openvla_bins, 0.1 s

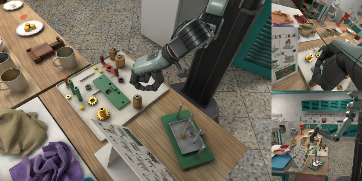R 35 -3 689, -1 68 73, -97 -19 17, 0, tips 22 47 128, 25 63 131, 8 53 82, -13 49 73. Base. Camera 823, 0 -61 -79

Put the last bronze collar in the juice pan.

109 117 126 129 120 119 0 128 128 128 128 128 128 128 128 128 128 128 128 128 128 128
